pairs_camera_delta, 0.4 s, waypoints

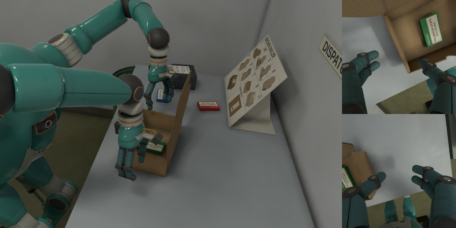R -96 141 817, 1 84 55, -38 51 -77, 50, tips 0 -34 145, 12 33 146, -12 33 146. L -45 -46 1115, -1 86 50, -63 38 -67, 77, tips 0 48 145, 12 -47 147, -12 -46 146. Base. Camera 1537, 12 -81 -58

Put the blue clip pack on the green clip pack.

R: position x=+0 y=+0 z=+0 rotation rx=+0.0 ry=+0.0 rz=+0.0 grip=-1 thumb thumb_x=+0 thumb_y=+0 thumb_z=+0 index index_x=+0 index_y=+0 index_z=+0 middle middle_x=+0 middle_y=+0 middle_z=+0 | L: position x=+12 y=-57 z=+101 rotation rx=-3.1 ry=+21.7 rz=+15.1 grip=+1 thumb thumb_x=+0 thumb_y=+0 thumb_z=+0 index index_x=+0 index_y=+0 index_z=+0 middle middle_x=+0 middle_y=+0 middle_z=+0 | base forward=+0 left=+0 turn_left=+0.0
